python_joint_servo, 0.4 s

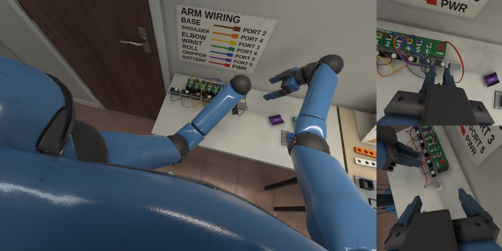R joints 3 46 58 34 -101 -83, 688 -124 198, 3 54 -84, 100 -5 0, 94. L joints -25 23 89 -16 -86 31, 632 26 148, 50 7 -86, 14 -99 0, 23. Torso joints 732. Camera 88 24 817, 41 17 -90, 39 -92 0
right.servo_j([0.050, 0.796, 1.005, 0.589, -1.765, -1.444])
right.gripper.move(0.094)
left.servo_j([-0.436, 0.408, 1.546, -0.277, -1.501, 0.533])
left.gripper.move(0.023)
torso.move(0.732)

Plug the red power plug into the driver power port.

right.servo_j([0.050, 0.797, 1.003, 0.588, -1.763, -1.445])
left.servo_j([-0.551, 0.258, 1.870, -0.327, -1.705, 0.585])
left.gripper.move(0.075)
